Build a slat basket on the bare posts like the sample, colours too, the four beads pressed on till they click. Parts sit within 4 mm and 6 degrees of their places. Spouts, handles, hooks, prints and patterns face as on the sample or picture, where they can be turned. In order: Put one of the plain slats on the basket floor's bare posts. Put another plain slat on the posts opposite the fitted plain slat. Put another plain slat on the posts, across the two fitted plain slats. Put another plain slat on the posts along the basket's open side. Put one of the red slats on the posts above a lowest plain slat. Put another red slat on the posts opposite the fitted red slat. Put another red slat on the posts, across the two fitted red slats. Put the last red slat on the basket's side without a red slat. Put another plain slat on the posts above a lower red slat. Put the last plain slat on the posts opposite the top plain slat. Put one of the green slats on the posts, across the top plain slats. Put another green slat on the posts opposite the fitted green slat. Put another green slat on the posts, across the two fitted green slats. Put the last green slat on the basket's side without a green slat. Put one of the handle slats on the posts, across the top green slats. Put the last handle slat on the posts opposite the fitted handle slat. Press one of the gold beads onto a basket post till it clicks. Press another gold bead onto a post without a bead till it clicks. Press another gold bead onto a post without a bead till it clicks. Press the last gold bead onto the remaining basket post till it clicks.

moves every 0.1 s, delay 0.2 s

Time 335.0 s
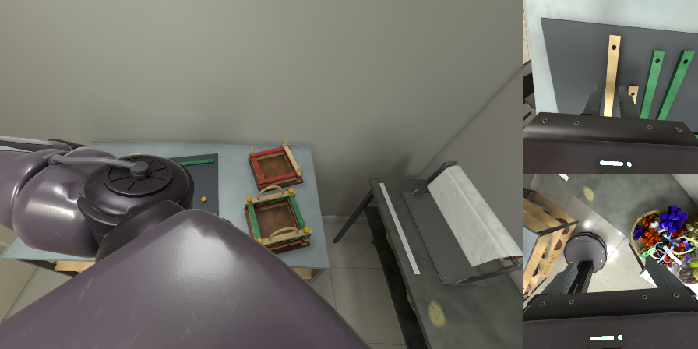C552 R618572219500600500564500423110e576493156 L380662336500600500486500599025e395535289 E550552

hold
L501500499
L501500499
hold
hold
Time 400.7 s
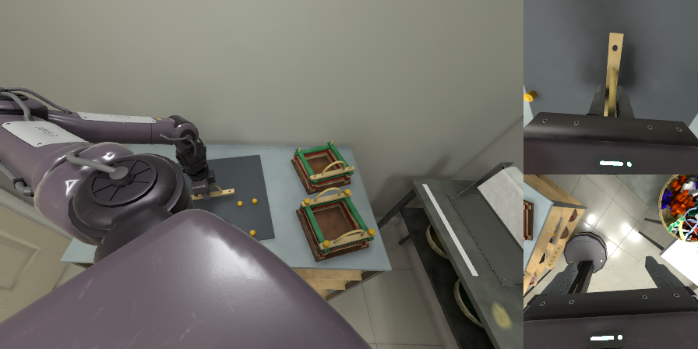C552 R618572219500600500564500423110e575493157 L453657357500600500481500598015e405550318 E550552

L527484544500497500500
L527483543501497500500
L527483544501497500500
L527483544
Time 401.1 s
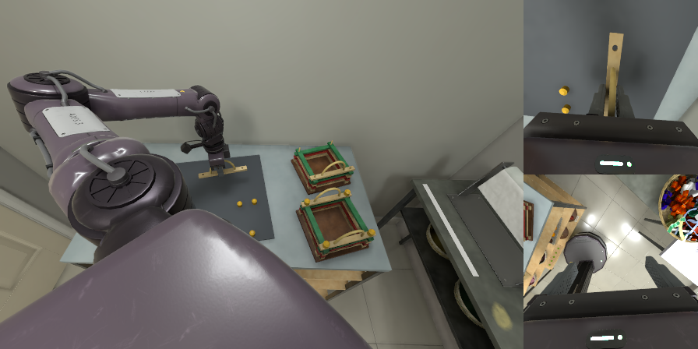C552 R618572218500600500564500423110e575493155 L464650376500600500477500597015e416551332 E550552

L527485544500498500500
Re502500502 L526487542501497500500e544496525
L523489538501498500500
L516492528
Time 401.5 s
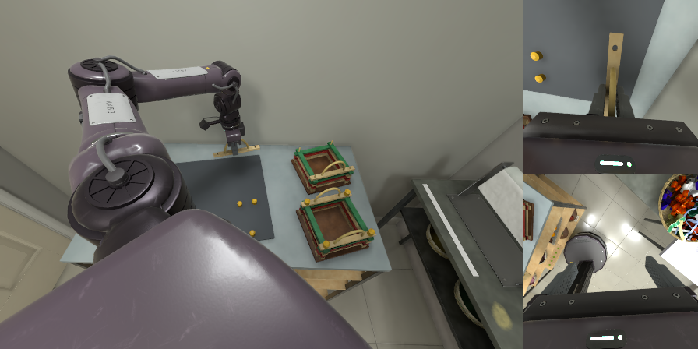C552 R618572218500600500564500423110e575493155 L477644397500600499473501596015e434551344 E550552

L509498515
L503499506
L500499500
hold
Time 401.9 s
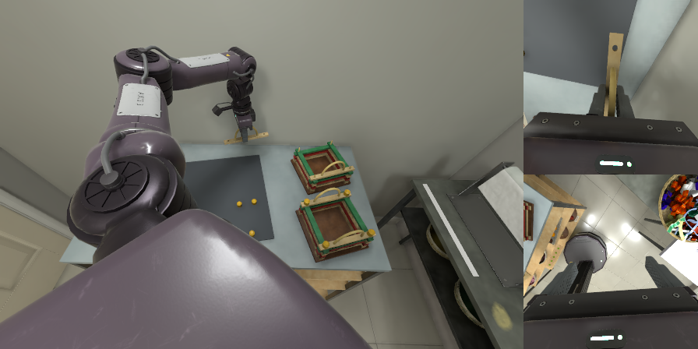C552 R618572218500600500564500423110e574493155 L483641408500600500472500596015e444550348 E550552

hold
L500499499
B505496500
B513489500
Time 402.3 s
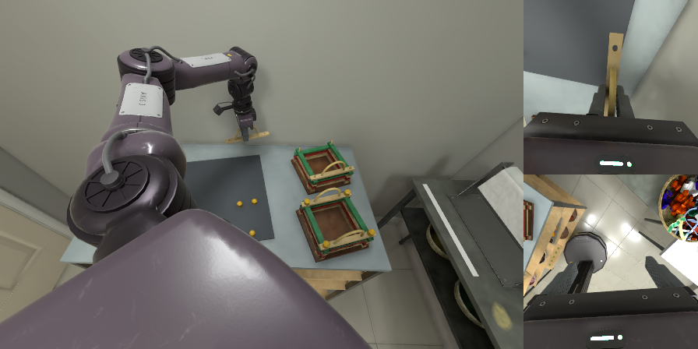C552 R618572218500600500564500423110e575493155 L483641408500600500472500596015e444550348 E550552

B522480500
B529473500
B536467499
B542462499
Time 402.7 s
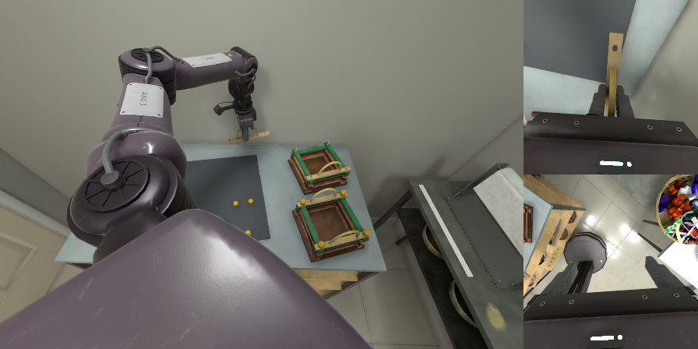C552 R619571218500600500564500423110e580494155 L485642408501600500472500596015e450550348 E550552

B545459499
B546458500
B546459499
B544460499
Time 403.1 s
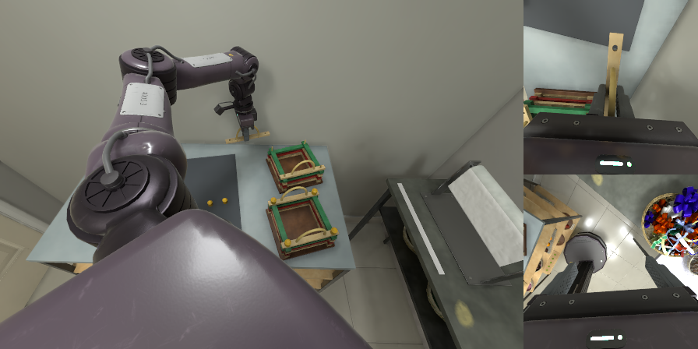C552 R618572218500600500564500423110e578493155 L483641408500600500472500596015e448550348 E550552

B540463499
B535468500
B529475500
B521482500
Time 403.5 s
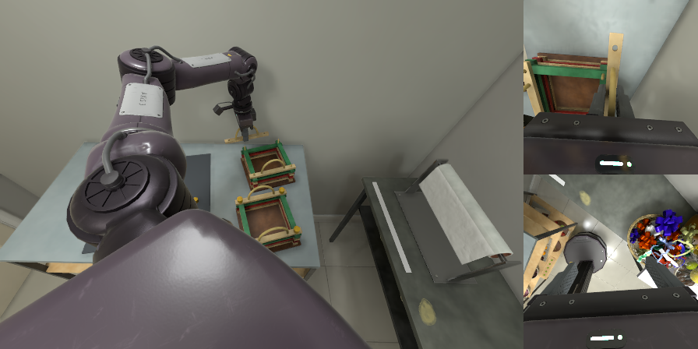C552 R617572218500600500564500423110e576494155 L482641408500600500472500596015e445550348 E550552

B512489500
hold
hold
hold
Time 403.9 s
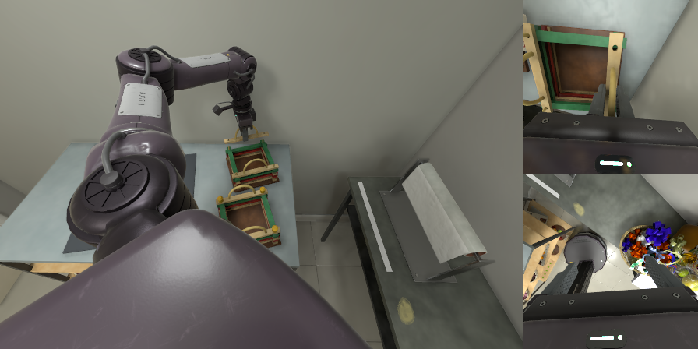C552 R617572218499600500564500423110e572494154 L482641408500600500472500596015e442550348 E550552

hold
hold
hold
hold
